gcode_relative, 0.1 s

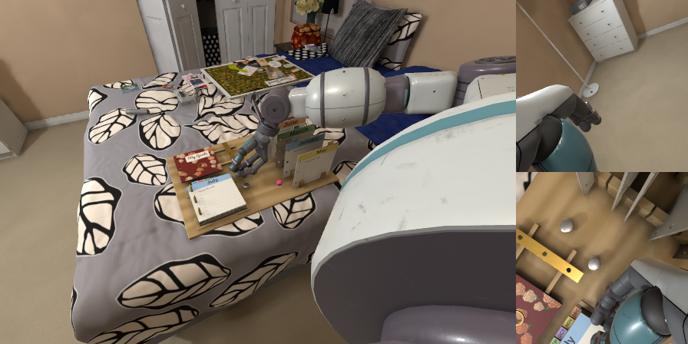R 537 -509 767, 49 68 -54, -27 -48 -84, 8, tips 21 44 153, 33 72 154, 9 72 155. L 789 338 1074, 0 0 -100, -100 0 0, 119, tips 22 14 152, 30 -130 154, 6 -130 154. Base. Head -60 45. Camera 203 -71 1297, 35 -61 -71, -87 -50 0

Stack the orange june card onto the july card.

T1 G91 G1 X-3.9 Y-6.7 Z23.6 A-1.7 B-5.0 C1.3 S8.9
T1 M100 (thumb) 0.0 -1.2 -0.1
T1 M100 (middle) 0.0 1.2 0.1
